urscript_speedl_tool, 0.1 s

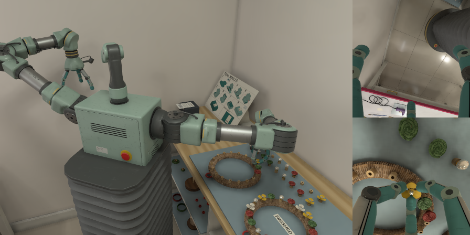R 393 776 981, 0 100 0, 31 0 -95, 19, tips 0 -17 146, 16 9 146, -15 9 146. L -508 459 1203, 0 100 0, 94 0 -34, 142, tips 0 82 147, 71 -41 147, -71 -41 147. Base. Camera 1657, 0 48 88, 100 1 0

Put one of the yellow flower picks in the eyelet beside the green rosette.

speedl(in_tool([-0.003, -0.002, 0.005, 0.00, 0.00, 0.00]), a=5) # right
rq_move(247) # right
set_thumb([0.000, -0.018, 0.007]) # right
set_index([0.021, 0.010, 0.011]) # right
set_middle([-0.021, 0.013, 0.014]) # right
speedl(in_tool([0.000, 0.000, 0.000, 0.00, 0.00, 0.00]), a=5) # left
rq_move(0) # left
set_thumb([0.000, 0.000, 0.000]) # left
set_index([0.000, 0.000, 0.000]) # left
set_middle([0.000, 0.000, 0.000]) # left
set_base([0.000, 0.000, 0.00])
